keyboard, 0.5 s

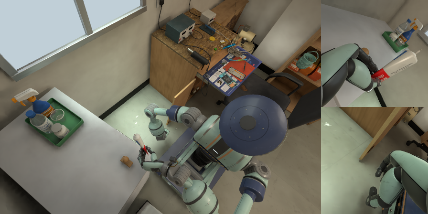R 166 1622 563, 0 100 -2, 56 1 83, 16, tips 17 25 107, 17 69 108, 6 43 74, -10 40 66. L -8 833 213, -31 41 86, 89 -21 41, 7, tips 15 -35 125, 21 -57 126, 4 -56 125, -13 -52 122. Camera 1785, 7 88 47, 100 -8 0

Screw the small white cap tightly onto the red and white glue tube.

R> f31 L> x7 thumb 1 0 0
